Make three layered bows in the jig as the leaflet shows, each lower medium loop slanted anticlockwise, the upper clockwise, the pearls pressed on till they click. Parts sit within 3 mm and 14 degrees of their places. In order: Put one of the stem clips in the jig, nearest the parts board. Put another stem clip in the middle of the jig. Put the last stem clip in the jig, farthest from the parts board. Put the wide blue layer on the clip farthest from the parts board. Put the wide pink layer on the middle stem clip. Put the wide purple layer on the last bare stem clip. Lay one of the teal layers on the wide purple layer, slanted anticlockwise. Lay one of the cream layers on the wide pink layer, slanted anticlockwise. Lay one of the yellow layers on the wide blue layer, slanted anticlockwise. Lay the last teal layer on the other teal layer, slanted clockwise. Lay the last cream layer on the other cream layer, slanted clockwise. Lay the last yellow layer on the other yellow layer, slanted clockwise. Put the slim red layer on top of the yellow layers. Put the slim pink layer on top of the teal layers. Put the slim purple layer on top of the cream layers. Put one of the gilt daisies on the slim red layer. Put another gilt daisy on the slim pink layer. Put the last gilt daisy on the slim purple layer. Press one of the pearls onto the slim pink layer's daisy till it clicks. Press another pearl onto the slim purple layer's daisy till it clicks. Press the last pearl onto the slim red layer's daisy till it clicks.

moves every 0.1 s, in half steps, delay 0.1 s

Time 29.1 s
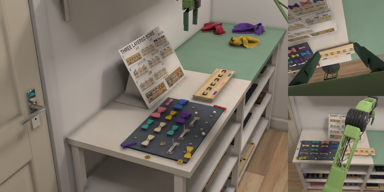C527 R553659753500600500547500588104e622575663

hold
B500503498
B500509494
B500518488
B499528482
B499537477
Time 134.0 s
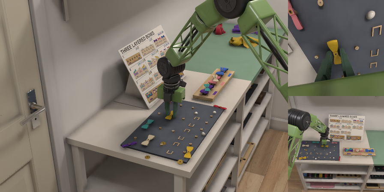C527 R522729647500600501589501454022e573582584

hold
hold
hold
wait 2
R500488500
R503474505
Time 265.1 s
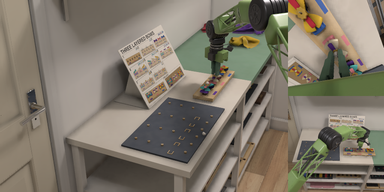C527 R582716724501600500565500424013e611607623

R500492500
hold
hold
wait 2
R500504500
R500508500
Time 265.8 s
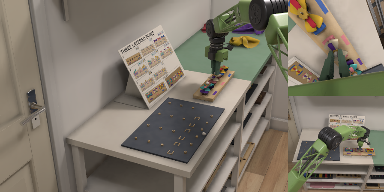C527 R582715724501600500565500424013e611606622

hold
hold
hold
R500500500500500500510
R500500500500500500509
hold
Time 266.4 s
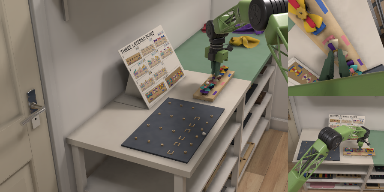C527 R582716724501600500565500424013e611607623

hold
hold
hold
R500482500
R499464498498496501500
R495460482496484505500
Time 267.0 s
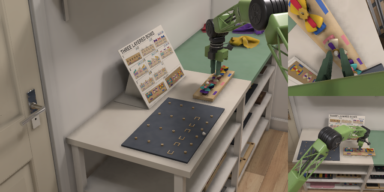C527 R582714724501600500565499424022e611606622

R489470465492472506500
R484478452492466506500
R480490447491466509500
R481500445488466508500
R483500444488466506500
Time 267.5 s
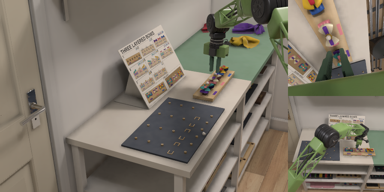C527 R578708713495600492584500445022e611599617

R482502442489466505500
R484504443489466505500
R485506445487466505500
R485506445486466503500
R484506443487464502500
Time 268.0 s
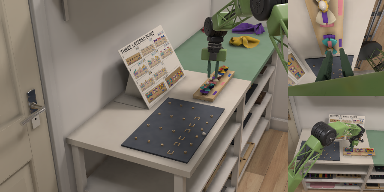C527 R573709697495598479597500476022e609594613

R484504443487464502500
R487506444487466500500
R488508446486466498500
R488506446488466499500
R488506446487466497500
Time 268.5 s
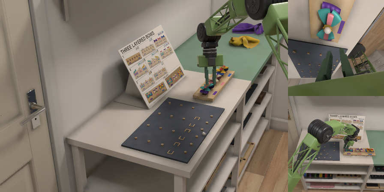C527 R570710682504595468600499509022e604592609

R490506445487466497500
R488508446487466497500
R489504447488466495500
R489504447488466495500
R491504446488466495500
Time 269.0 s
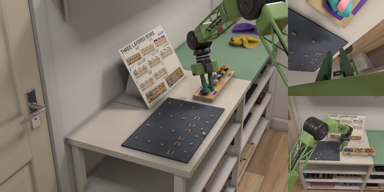C527 R566712667518590461591499541022e596591605

R492506448487466493500
R490506449489466492500
R490506449491464491500
R490502449491464491500
R489506452491466491500
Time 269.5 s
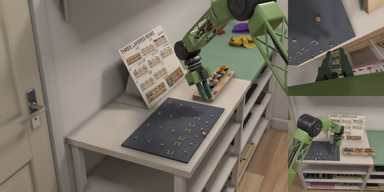C527 R564713652538584462572499569022e587589598

R491506451491466491500
R491506451493466490500
R490506454494466488500
R490504454494466488500
R490504454495466489500
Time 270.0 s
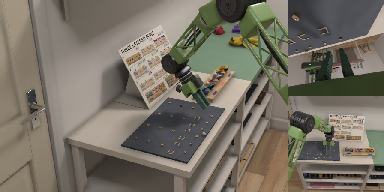C527 R561715639557577471545500589022e576587590

R490504454495466489500
R488504454496466488500
R486504455498464487500
R487504457498464487500
R487506457498466487500
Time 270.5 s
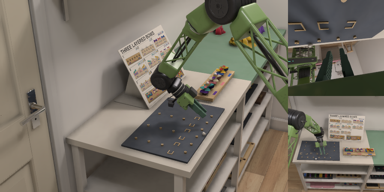C527 R558716626571570491513500599022e565585578

R487506457500466487500
R484506456501466488500
R484508456501466488500
R485508458501466488500
R484512461503466489500
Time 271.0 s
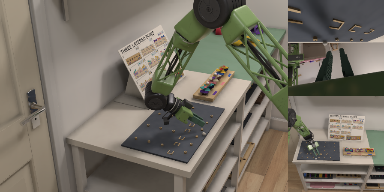C527 R554718614578560516480500598022e554583565

R486514464503468489500
R489516474503478492500
R493514486502488495500
R497510495
R499504498500498500500
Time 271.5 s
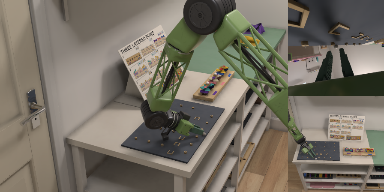C527 R551722607577554534459500591022e546585556

hold
hold
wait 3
R511506508
R521514514501502502500
R523518515
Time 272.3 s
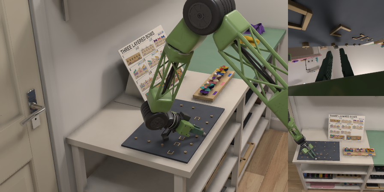C527 R552723607577554534459500591022e546585556

R521514510
R514508506
R509506504
hold
hold
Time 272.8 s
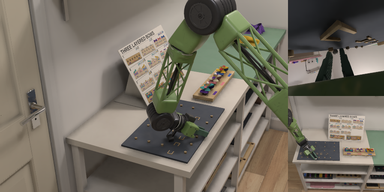C527 R557726610577555534460500592022e547587560

hold
R500500500498500501478
hold
hold
hold
hold
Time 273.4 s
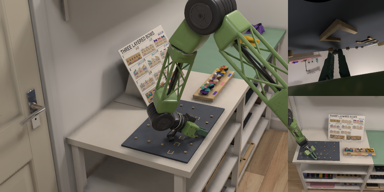C527 R557726610576555533460500592013e547586560

hold
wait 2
R491494496
R483486493
R486480503496500513500
R497480517490500528500
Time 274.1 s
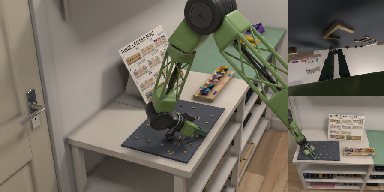C527 R555725609576555534460500592012e547586559

R507484528483500533500
R506494533483500533500
R505498536486500534500
R505500536486500534500
R505502536484500535500
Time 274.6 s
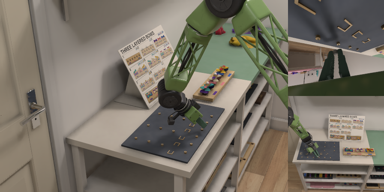C527 R556722617557578525460500592012e564573561

R503502537484500535500
R503500537486500534500
R503502537486500534500
R503502537486500534500
R502502535486500534500
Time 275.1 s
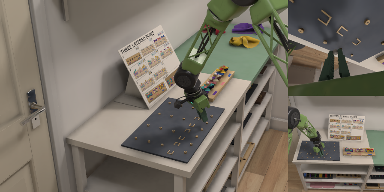C527 R557722627529595512460501592012e581568568

R502502535486500534500
R503502537486500534500
R503502537484500535500
R502502535484500535500
R502502535486500534500
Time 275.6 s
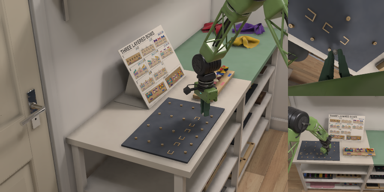C527 R557723637497600498460500592012e595567578

R502502535485500532500
R502504535483500533500
R502504535484500535500
R504504534484500535500
R503506532484500535500
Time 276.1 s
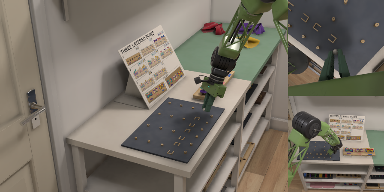C527 R558723647467593485460500592012e606573591

R502512530484500535500
R500516527486500534500
R500518518490502525500
R500516509494502514500
R499508503497500508500
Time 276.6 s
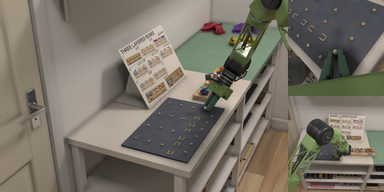C527 R559727655441577475460500592012e615584606

hold
hold
hold
hold
R499500498500500500510
hold
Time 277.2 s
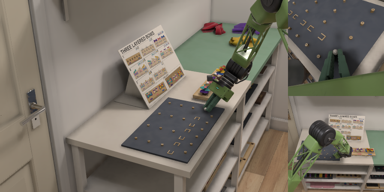C527 R559728655439574474460500592012e616586608

R500500500
hold
hold
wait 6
R512486505
R520476508501500497500
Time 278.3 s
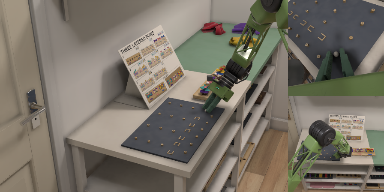C527 R559728655439574474460500592022e616586608

R516482505504500487500
R504498500509500473500
R499500498513500469500
R502498499515500468500
R502500499514500466500
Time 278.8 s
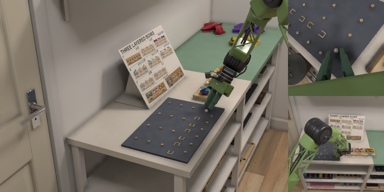C527 R562724656451585479460500592023e614580601

R502498499514500466500
R502498499515498468500
R502498499515498468500
R502498499514500466500
R500496500515500468500
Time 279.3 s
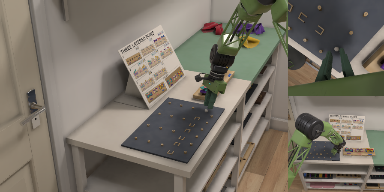C527 R563724656480598491460500592023e605575592

R499496498511500474500
R498494496507500483500
R497496499504500491500
hold
hold
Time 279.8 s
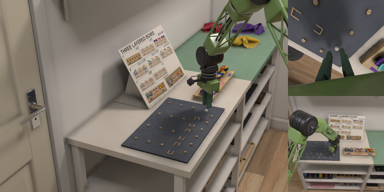C527 R562723656499600500460500592023e598573587

hold
hold
R498512501499500498500
R497524504
R496532505
R498528501
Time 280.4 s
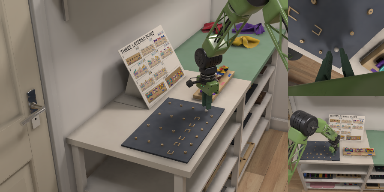C527 R562725656501600500460501592023e597575589

R500522500
R500514500
hold
hold
R500500500500500500477
